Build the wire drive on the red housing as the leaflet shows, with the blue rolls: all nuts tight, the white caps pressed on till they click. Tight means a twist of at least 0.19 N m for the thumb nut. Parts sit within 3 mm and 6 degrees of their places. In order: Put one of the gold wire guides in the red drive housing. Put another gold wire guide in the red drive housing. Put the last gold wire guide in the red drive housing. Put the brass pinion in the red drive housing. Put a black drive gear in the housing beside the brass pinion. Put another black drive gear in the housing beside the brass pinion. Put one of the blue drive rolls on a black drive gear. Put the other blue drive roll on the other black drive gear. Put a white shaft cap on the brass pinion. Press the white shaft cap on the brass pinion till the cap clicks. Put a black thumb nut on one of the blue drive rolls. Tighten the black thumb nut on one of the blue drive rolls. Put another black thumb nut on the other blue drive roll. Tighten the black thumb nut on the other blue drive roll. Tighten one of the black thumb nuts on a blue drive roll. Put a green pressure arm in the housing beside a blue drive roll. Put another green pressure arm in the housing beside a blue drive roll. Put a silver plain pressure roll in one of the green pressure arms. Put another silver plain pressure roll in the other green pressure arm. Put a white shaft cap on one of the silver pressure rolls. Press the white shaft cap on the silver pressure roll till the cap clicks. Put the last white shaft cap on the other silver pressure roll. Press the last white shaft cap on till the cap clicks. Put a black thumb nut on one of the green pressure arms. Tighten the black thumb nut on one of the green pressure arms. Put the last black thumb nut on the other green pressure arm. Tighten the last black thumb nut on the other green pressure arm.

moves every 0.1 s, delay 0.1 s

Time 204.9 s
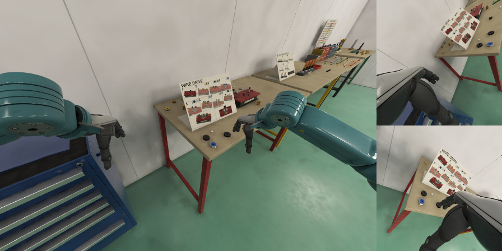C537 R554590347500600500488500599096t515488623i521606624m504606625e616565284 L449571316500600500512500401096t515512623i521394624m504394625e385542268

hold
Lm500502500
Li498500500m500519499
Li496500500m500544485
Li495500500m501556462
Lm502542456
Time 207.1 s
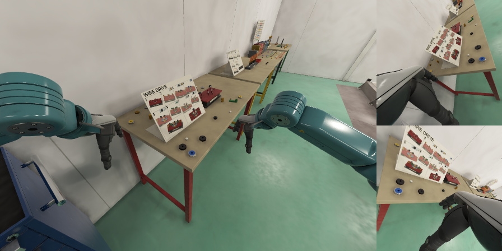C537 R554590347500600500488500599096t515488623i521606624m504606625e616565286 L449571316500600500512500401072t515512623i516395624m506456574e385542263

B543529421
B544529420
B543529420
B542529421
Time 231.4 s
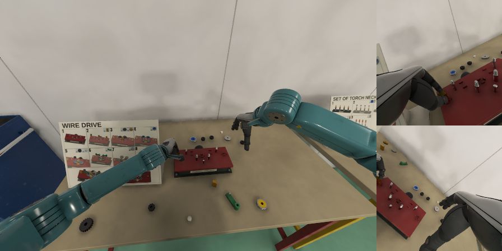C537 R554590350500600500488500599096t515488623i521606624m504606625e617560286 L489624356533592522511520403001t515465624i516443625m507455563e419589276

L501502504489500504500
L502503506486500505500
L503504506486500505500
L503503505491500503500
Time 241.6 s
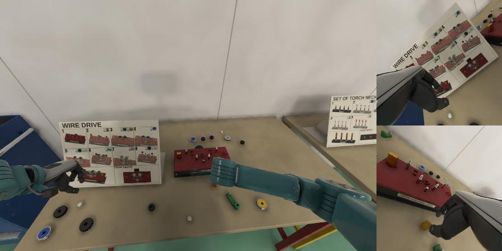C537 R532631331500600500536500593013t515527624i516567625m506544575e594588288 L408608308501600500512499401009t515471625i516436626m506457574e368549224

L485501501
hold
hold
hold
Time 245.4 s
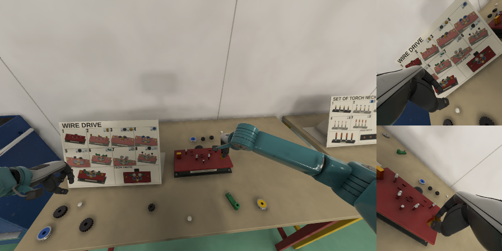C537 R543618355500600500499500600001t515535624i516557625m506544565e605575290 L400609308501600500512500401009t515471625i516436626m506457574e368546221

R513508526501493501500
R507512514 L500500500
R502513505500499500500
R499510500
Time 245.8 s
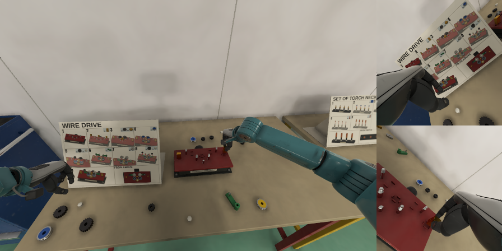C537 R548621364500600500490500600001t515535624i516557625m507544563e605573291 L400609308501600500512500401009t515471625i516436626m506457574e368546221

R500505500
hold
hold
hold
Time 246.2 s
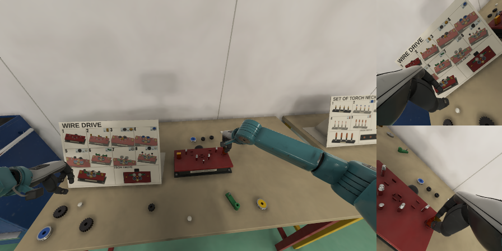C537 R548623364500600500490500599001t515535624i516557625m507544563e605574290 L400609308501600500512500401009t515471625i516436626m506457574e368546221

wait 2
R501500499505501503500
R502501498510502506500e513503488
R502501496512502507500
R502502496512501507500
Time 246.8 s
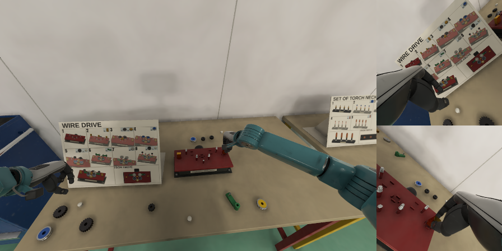C537 R548623364495599509492491599001t515535624i516557625m507544563e608575288 L400609308501600500512500401009t515471625i516436626m506457574e368545221

R501503497508500505500
R501504498
R501502499
R502501498
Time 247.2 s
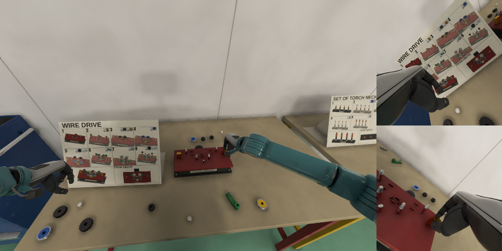C537 R548624363489598518493481598001t515535624i516557625m507544563e611577283 L400609308501600500512500401009t515471625i516436626m506457574e368545221

R503500497
R503500498499500499500
R501501501495500497500
R498502504490500494500
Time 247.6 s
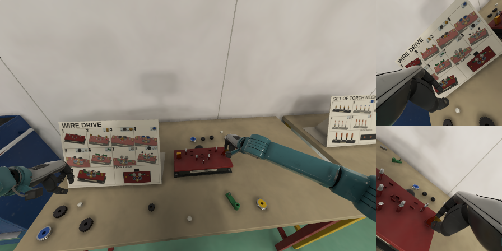C537 R549624362490598517493482598001t515535624i516557625m507544563e612577282 L400609308501600500512500401009t515471625i516436626m506457574e368545221

R496503506487500492500
R496504506487500492500
R496504504492500495500
R498502502
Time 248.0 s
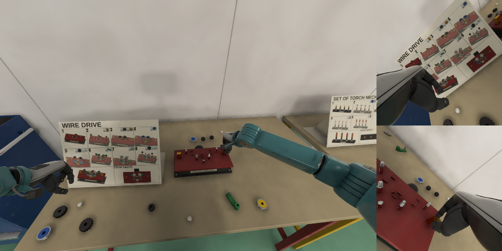C537 R548626364500600501492499600001t515535624i516557625m507544563e606575289 L400609308501600500512500401009t515471625i516436626m506457574e368545220

R499501500t503512496m500501500
hold
hold
hold
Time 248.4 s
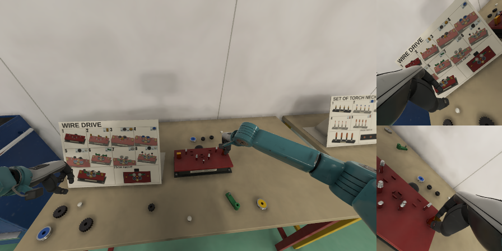C537 R548626364501600500492500600001t516535624i516557625m507545563e604575291 L400609308501600500512500401009t515471625i516436626m506457574e368545221

R500500500t501509497i501492497
Rt500503499i500497499
Rt500499500i500501500
R500498500t500499500i500501500
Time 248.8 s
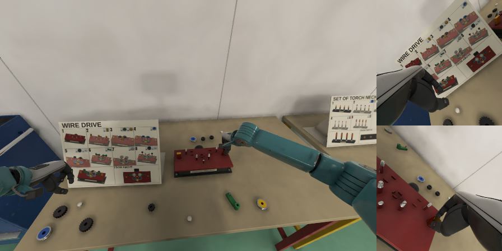C537 R548626364501600500492500600002t516535624i516558625m507545563e604575291 L400609308501600500512500401009t515471625i516436626m506457574e368545221

R500491500t500498500i500502500
R501485500t501498500i500502500
R507484501500502501500t500494500i499506500m500499502
R516488501500505502500i500506500m500500502
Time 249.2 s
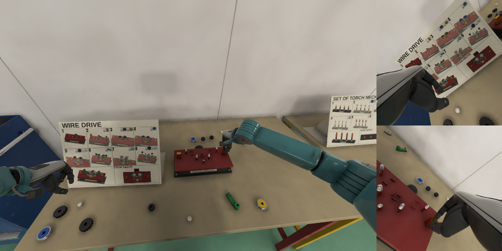C537 R548622364501600500492500600005t516532624i516560625m507545563e605574291 L400609308501600500512500401009t515471625i516436626m506457574e368545221

R530494502500509503500t499495500i499505500m500499504
R541499502500513505500i500503500m500499508e521492485
R545500503501516506500m500499507
R544502502501518507500m500501504
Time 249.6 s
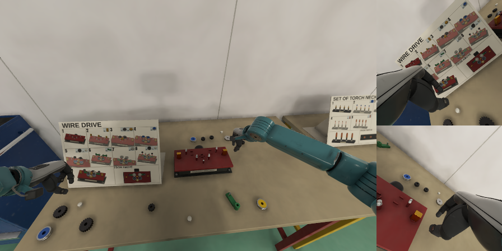C537 R561620365495600501507500600013t515527624i515567625m507544569e611571287 L400609308501600500512500401009t515471625i516436626m506457574e368546221

R541504502501518507500m500500502
R541504502502518507500m500500502
R541504502503518506500
R542504501503518506500
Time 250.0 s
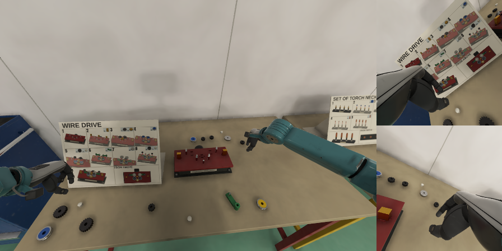C537 R578621366485599505533500595014t515527624i516567625m507544573e618570280 L400609308501600500512500401009t515471625i516436626m506457574e368546221

R543505502503517506500
R544505502503516505500
R536504502502511503500
R525502501502507502500e506494494
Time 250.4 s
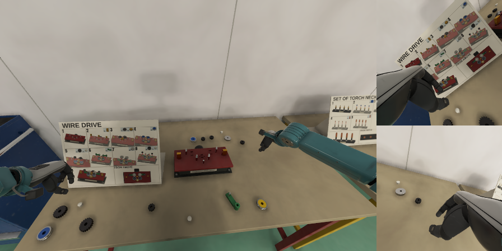C537 R596623368480597513554500584014t515527624i516567625m507544573e623569274 L400609308501600500512500401009t515471625i516436626m506457574e368545221

R513501500
hold
Rm499500501
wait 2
B500500502
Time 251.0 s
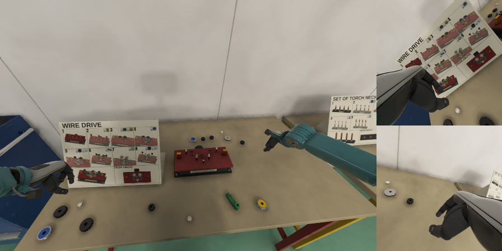C537 R600624368479597515557499582014t515527624i516567625m506544574e624567273 L400609308501600500512500401009t515471625i516436626m506457574e368546221

B502500508
B505500518
B507499528
B509499536
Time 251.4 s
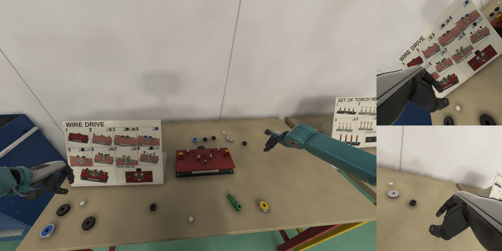C537 R600624368479597516557499582014t515527624i516567625m506544574e624567273 L400609308501600500512500401009t515471625i516436626m506457574e368546221

B511499544
B514498552
B515498560
R500501501 B517499565
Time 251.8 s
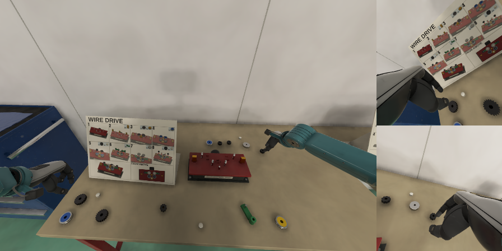C537 R600623368479597515557499582014t515527624i516567625m506544574e624567273 L400609308501600500512500401009t515471625i516436626m506457574e368546221

B518499570
B519498574
B519498578
B520498579
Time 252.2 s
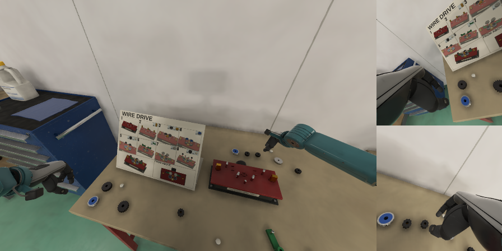C537 R600624368479597515557499582014t515527624i516567625m506544574e624567273 L400609308501600500512500401009t515471625i516436626m506457574e368545221

B521499580
B521499580
B520499578
B519498575
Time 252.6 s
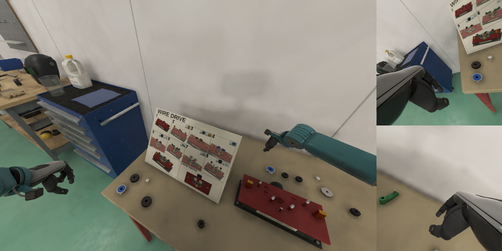C537 R600624368479597515557500582014t515527624i516567625m506544574e624567273 L400609308501600500512500401009t515471625i516436626m506457574e368545220

B518498572
B517498567
B516499561
B514499555
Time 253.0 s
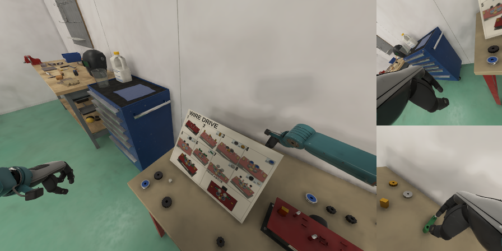C537 R600624368479597515557500582014t515527624i516567625m506544574e624567273 L400609308501600500512500401009t515471625i516436626m506457574e368545220

B512499548
B510499539
B507499530
B505499522
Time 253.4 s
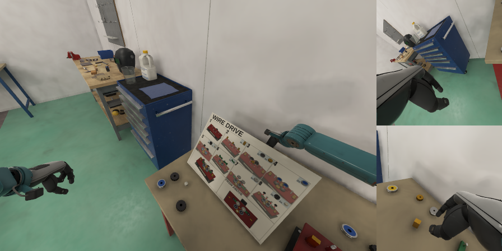C537 R600624368479597515557499582014t515527624i516567625m506544574e624567273 L400609308501600500512500401009t515471625i516436626m506457574e368545221

B503499513
hold
hold
hold
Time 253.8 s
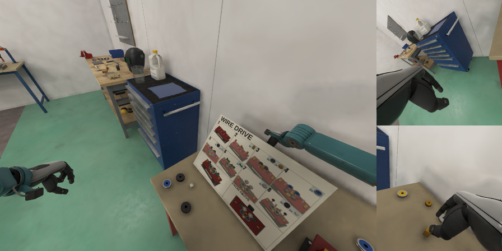C537 R600624368479597515557499582014t515527624i516567625m506544574e624567273 L400609308501600500512500401009t515471625i516436626m506457574e368546220

hold
hold
R500508499
R501516498
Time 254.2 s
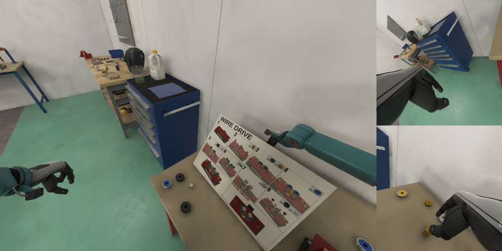C537 R600624368479597515557499582014t515527624i516567625m506544574e624567273 L400609308501600500512500401009t515471625i516436626m506457574e368546221

R501519499499501500500
R500515500
R499510500
hold
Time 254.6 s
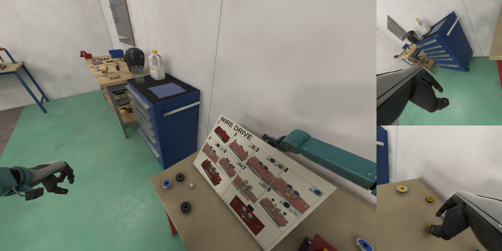C537 R600631368479597515558500582014t515527624i516567625m506544574e623570273 L400609308501600500512500401009t515471625i516436626m506457574e368546221

hold
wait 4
R501506501
R502512501500499500500
R501518501
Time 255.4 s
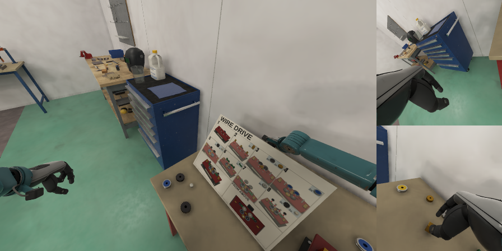C537 R601632368479597515558500581014t515527624i516567625m506544574e622571273 L400609308501600500512500401009t515471625i516436626m506457574e368546221

R501520500
R500518500
R500514500
hold
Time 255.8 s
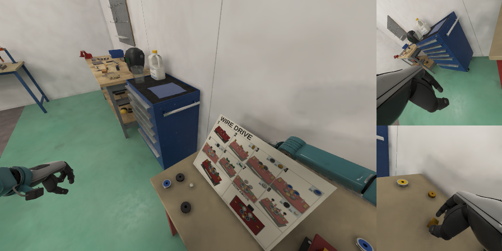C537 R601639368479597514557500582014t515527624i516567625m506544574e621574274 L400609308501600500512500401009t515471625i516436626m506457574e368546221

R500503500
hold
hold
hold
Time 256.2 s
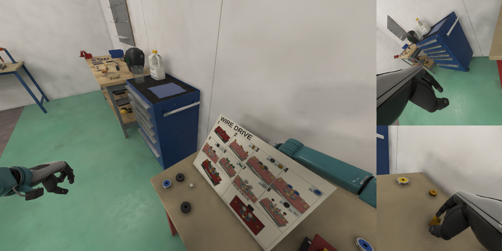C537 R601642368479597515557500582014t515527624i516567625m506544574e620575274 L400609308501600500512500401009t515471625i516436626m506457574e368546221

Rt500504500i500496500
hold
hold
Rt500503500i500496500
Ri500496500
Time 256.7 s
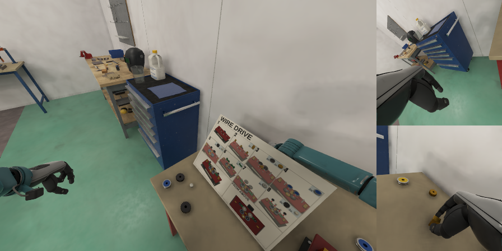C537 R601642368479597515557500582008t515530624i516563625m506544574e620575274 L400609308501600500512500401009t515471625i516436626m506457574e368546221

Rt500503500i500496500
Ri500496500
Rt500503500i500496500
Rt499503500i500496500
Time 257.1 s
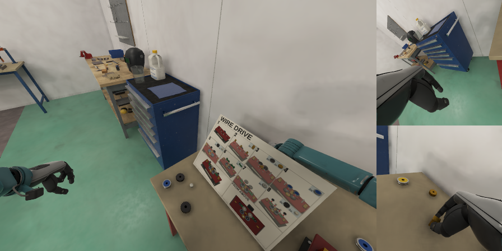C537 R601641368479597515557500582003t516533624i516559625m506544574e620575274 L400609308501600500512500401009t515471625i516436626m506457574e368546221

Rt500499500i500499500
Rt500503499i501495498m500500499
Rt501508497i502490496m501500497
Rt501513496i502488495
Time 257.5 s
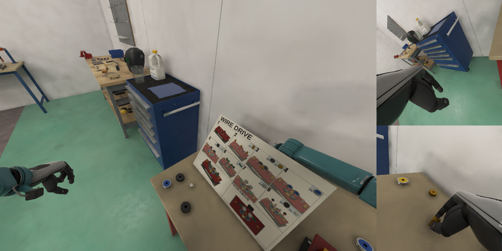C537 R601641368479597515557500582002t515533624i516557625m506544574e620575274 L400609308501600500512500401009t515471625i516436626m506457574e368546221

Rm500500497
R500494499m500500497
R500484499500498500500m500500497
R501475493500493500500m500500497
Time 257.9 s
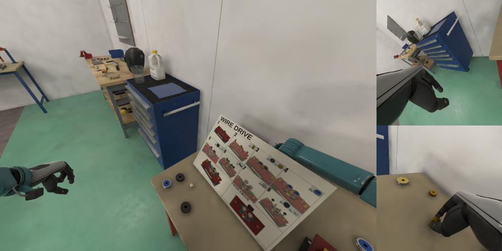C537 R601640368479597515557500582001t515534624i516556625m506544570e620575274 L400609308501600500512500401009t515471625i516436626m506457574e368546221

R502469484500487500500t502512496m500500497
R504470474500483501500
R505475469500481501500m500500497
R505482467500481500500
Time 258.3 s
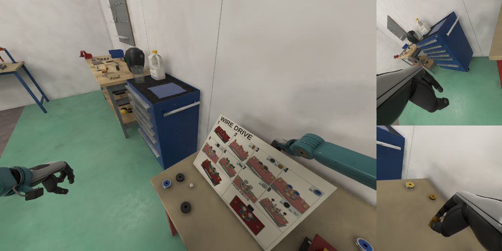C537 R602628360476597511541500591001t515534624i516556625m506544567e628566267 L400609308501600500512500401009t515471625i516436626m506457574e368546221

R504487468500480500500
R504490469500480501500m500500497
R504491470499480501500
R504492471499480500500
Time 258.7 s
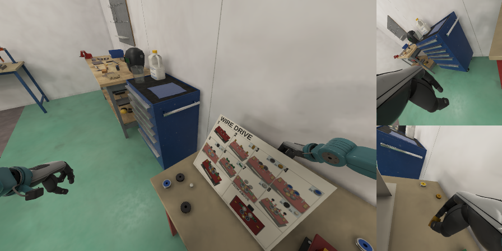C537 R604623347474597504514500599001t515535624i516556625m507544564e635553257 L400609308501600500512500401009t515471625i516436626m506457574e368546221

R504493472500480500500
R504494473500480501500
R504495474500480501500
R503495475500480500500
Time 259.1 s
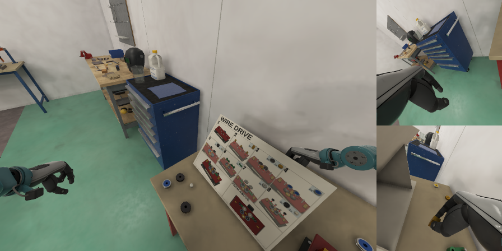C537 R606620335474597496485500599001t516535624i516556625m507544563e637544250 L400609308501600500512500401009t515471625i516436626m506457574e368546221

R503496475500480500500
R503496476500480500500
R503496476500480500500
R503496475499480500500
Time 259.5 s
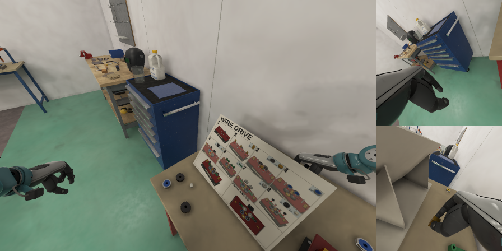C537 R607618324477597490458499591001t516535624i516556625m507544563e638539247 L400609308501600500512500401009t515471625i516436626m506457574e368546221

R503497475499480500500
R503497476500480500500
R502497476500480500500
R502498476499480500500
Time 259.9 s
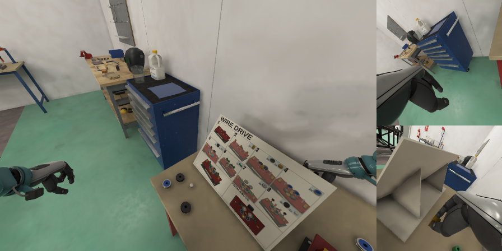C537 R609617314481597484434499575001t516535624i516556625m507544563e638536244 L400609308501600500512500401009t515471625i516436626m506457574e368546221

R503498476499480500500
R503498481500485500500
R501499490500492500500
hold
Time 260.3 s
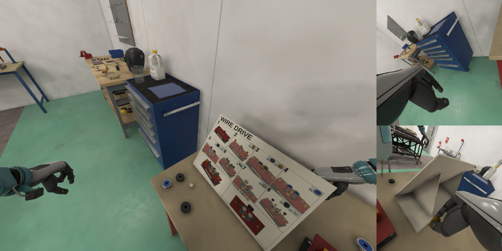C537 R610616305485597480418500557001t516535624i516556625m507544563e638535243 L400609308501600500512500401009t515471625i516436626m506457574e368546221

hold
hold
R501499490499493500500
R502498480500485500500
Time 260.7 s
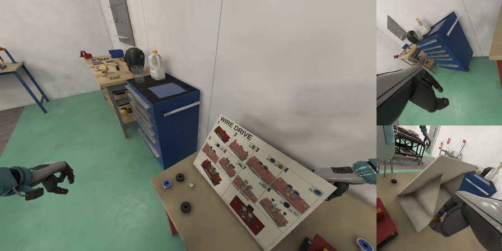C537 R610616304486597479417500555001t516535624i516556625m507544563e638535243 L400609308501600500512500401009t515471625i516436626m506457574e368546221

R503498475500481500500
R502498475500480500500
R503498475500480500500
R503499474499480500500
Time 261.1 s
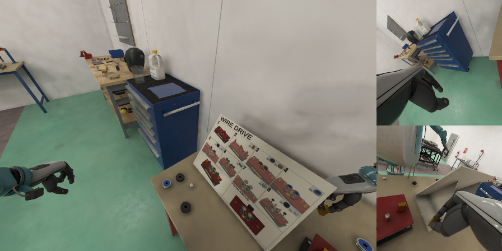C537 R611615294492597476405500531001t516535624i516556625m507544563e638533242 L400609308501600500512500401009t515471625i516436626m506457574e368546221

R502499473499480500500
R502499472499480500500
R503499472500481500500
R503499472500481500500e500497491
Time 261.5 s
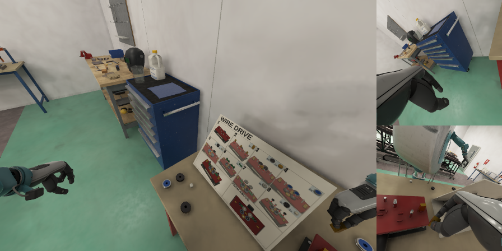C537 R613615283499597474400500503001t516535624i516556625m507544563e638531240 L400609308501600500512500401009t515471625i516436626m506457574e368546221

R503499470499480500500e499495492
R503500469500480500500
R503501467500481500500
R503501466500481500500
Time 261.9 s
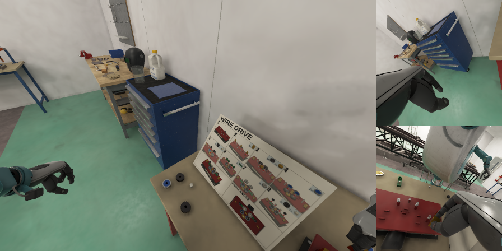C537 R614615270506597476403500475001t516535624i516556625m507544563e637528236 L400609308501600500512500401009t515471625i516436626m506457574e368546220

R504503463499480500500
R504505462499480500500
R504509463499483500500
R503513468500486500500
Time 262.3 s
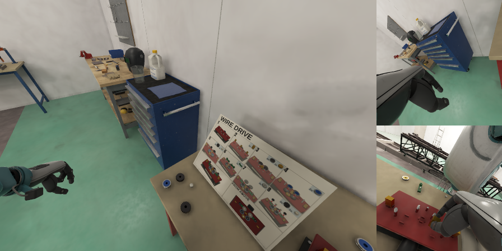C537 R616617255513597478414500449001t516535624i516556625m507544563e636522232 L400609308501600500512500401009t515471625i516436626m506457574e368545221

R502516480500491500500
R501516492500496500500
R500510499
R500504500i502490497m500501500
